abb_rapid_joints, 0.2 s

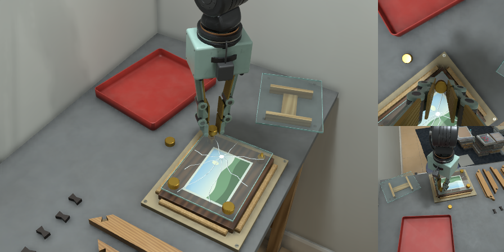R joints 16 46 102 0 33 -150, 785 -221 87, -1 0 -100, -72 -69 0, 24. Torso joints 168. Camera 456 507 808, 35 -65 -68, -87 -49 2
MoveAbsJ [16.3,45.8,101.5,-0.1,33.0,-149.7], vmax, fine, tool0;
g_MoveTo 24.1;
Set_torso [167.8];

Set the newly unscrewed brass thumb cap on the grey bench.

MoveAbsJ [16.1,45.7,101.2,-0.1,33.4,-147.1], vmax, fine, tool0;
g_MoveTo 0.4;
